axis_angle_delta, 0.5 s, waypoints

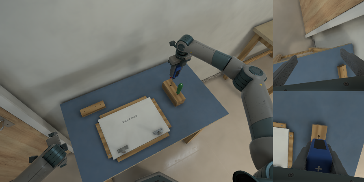R 735 -310 215, 0 0 -100, 12 -99 0, 42. L 513 458 175, 43 21 -88, 88 9 46, 128. Base. Camera 187 144 1086, 49 -17 -85, -32 -95 1

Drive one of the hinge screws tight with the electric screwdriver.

right position: 0.0 0.0 1.7; rotation: -0.07 0.97 -0.25 0.3; gripper: 3.2
left position: 0.0 0.0 0.0; gripper: 12.8
base: 0.0 0.0 0.0
